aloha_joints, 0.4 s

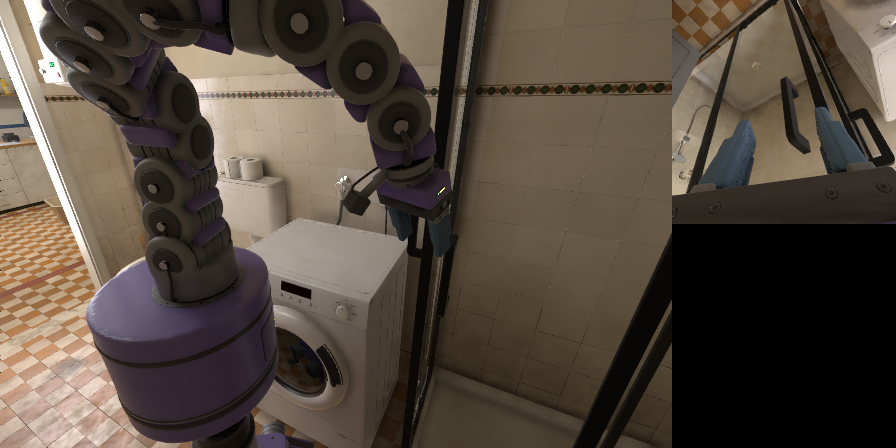R joints 17 1 24 27 -33 19 -43, 444 -156 1235, 33 22 -92, -54 84 1, 60. Torso joints 188. Base. Camera 264 -575 1452, 9 91 -40, 99 -11 -2
[0.291, 0.021, 0.419, 0.466, -0.582, 0.335, -0.757, 0.64, 0.188, 0.000, 0.000, 0.000]

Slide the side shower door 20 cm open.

[0.257, 0.031, 0.439, 0.453, -0.594, 0.341, -0.813, 0.64, 0.188, 0.000, 0.000, 0.000]
